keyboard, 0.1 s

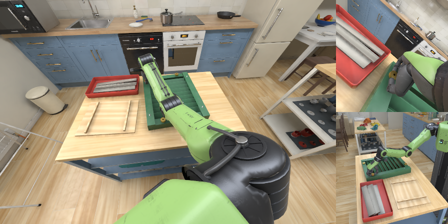R -155 489 652, 0 100 0, -29 0 96, 9, tips 17 31 107, 18 65 108, 6 44 71, -10 41 62. Base. Head -35 52. Camera 540, 0 79 62, 100 0 0

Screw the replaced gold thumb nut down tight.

> thumb -1 -3 1 index -1 5 1
